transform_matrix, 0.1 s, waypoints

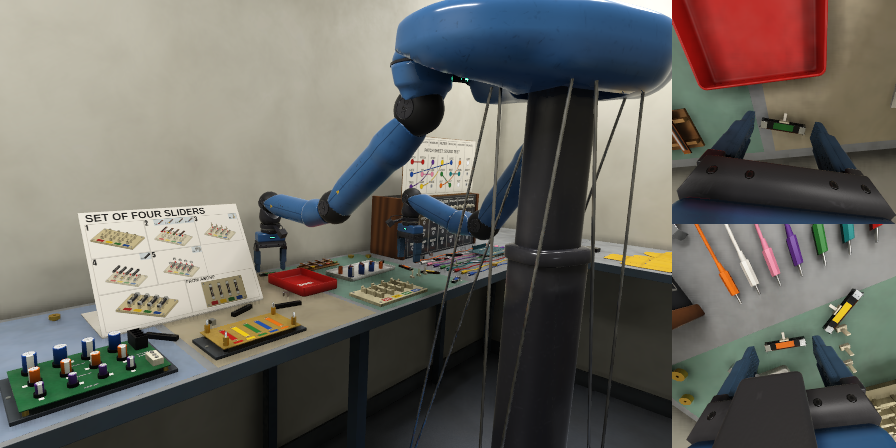R 575 -97 48, 0 1 -100, -99 -15 0, 78. L 628 425 34, 1 -1 -100, -5 100 -1, 78. Base. Camera -761 765 408, 91 -38 -15, -38 -92 2
right matrix: 0.150 -0.989 -0.003 0.575 -0.989 -0.150 0.007 -0.097 -0.008 0.002 -1.000 0.048; gripper: 0.078
left matrix: -0.999 -0.048 0.006 0.628 -0.048 0.999 -0.006 0.425 -0.006 -0.006 -1.000 0.034; gripper: 0.078
base: 0.000 0.000 0.000

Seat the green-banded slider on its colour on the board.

right matrix: 0.152 -0.988 0.000 0.575 -0.988 -0.152 -0.005 -0.097 0.005 0.001 -1.000 0.046
left matrix: -0.998 -0.058 0.002 0.629 -0.058 0.998 -0.003 0.426 -0.002 -0.003 -1.000 0.022
base: 0.001 0.000 -0.001
